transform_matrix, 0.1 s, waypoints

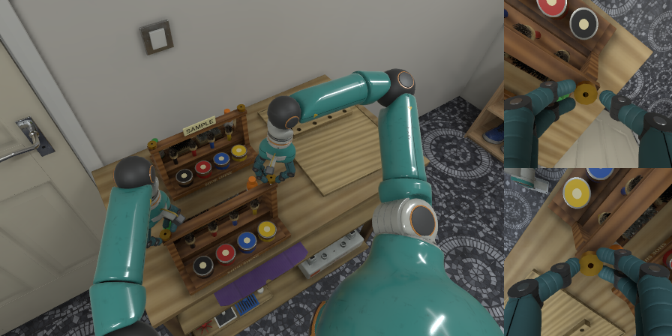R 419 -258 195, 6 3 -100, 96 26 7, 17, tips 0 -16 145, 12 17 146, -12 18 146. L 574 16 191, -1 0 -100, -3 100 0, 26, tips 0 22 145, 12 -22 146, -12 -22 146. Base. Camera 198 233 924, 31 -53 -79, -87 -49 -1
right matrix: -0.261 0.963 0.059 0.419 0.965 0.260 0.032 -0.258 0.015 0.065 -0.998 0.195; gripper: 0.017; thumb: 0.000 -0.016 0.145; index: 0.012 0.017 0.146; middle: -0.012 0.018 0.146
left matrix: -0.999 -0.032 -0.012 0.574 -0.032 0.999 -0.004 0.016 0.012 -0.004 -1.000 0.191; gripper: 0.026; thumb: 0.000 0.022 0.145; index: 0.012 -0.022 0.146; middle: -0.012 -0.022 0.146
base: 0.000 0.000 0.000

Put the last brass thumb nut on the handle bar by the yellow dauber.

right matrix: -0.262 0.963 0.057 0.419 0.965 0.261 0.028 -0.258 0.012 0.062 -0.998 0.187; gripper: 0.003; thumb: 0.000 -0.002 0.140; index: 0.012 0.006 0.142; middle: -0.012 0.006 0.142
left matrix: -1.000 -0.024 -0.008 0.574 -0.024 1.000 0.001 0.017 0.008 0.001 -1.000 0.185; gripper: 0.032; thumb: 0.000 0.025 0.145; index: 0.012 -0.024 0.146; middle: -0.012 -0.024 0.146
base: 0.000 0.001 0.000
